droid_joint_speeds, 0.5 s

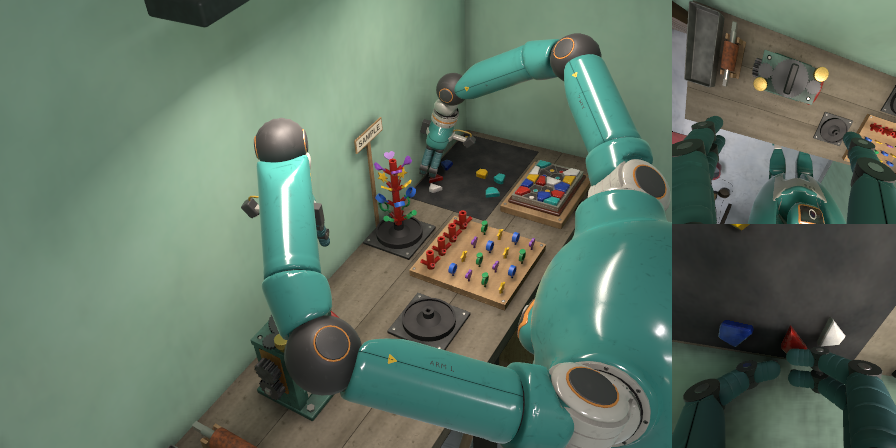R joints -32 121 23 77 -51 46 76, 491 -595 22, 26 1 -96, -2 100 0, 6, tips 0 -12 129, 12 11 131, -12 11 130. L joints 131 49 -62 79 -72 114 -23, 501 79 308, 0 0 -100, 0 -100 0, 126, tips 0 75 145, 12 -74 147, -12 -74 147. Torso joints 399. Base. Camera 78 821 1080, 34 -70 -63, -93 -34 -13

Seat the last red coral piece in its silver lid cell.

[0.17, -0.14, -0.08, 0.14, -0.21, 0.01, 0.11, 0.95, 0.000, 0.000, 0.000, 0.000, 0.000, 0.000, 0.000, 0.000, 0.000, 0.00, 0.00, 0.00, 0.00, 0.00, 0.00, 0.00, 0.00, 0.000, 0.000, 0.000, 0.000, 0.000, 0.000, 0.000, 0.000, 0.000, 0.000, 0.000, 0.000, 0.000]
